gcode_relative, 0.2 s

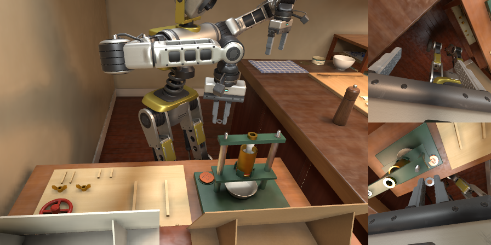R 421 -253 314, 0 0 -100, -79 -61 0, 19. L 318 256 411, 0 0 -100, 0 -100 0, 110. Base. Camera 775 -802 703, -57 63 -54, 72 69 5

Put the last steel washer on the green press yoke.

T1 G91 G1 X17.1 Y0.8 Z-3.2 A0.0 B0.1 C7.8 S16.1
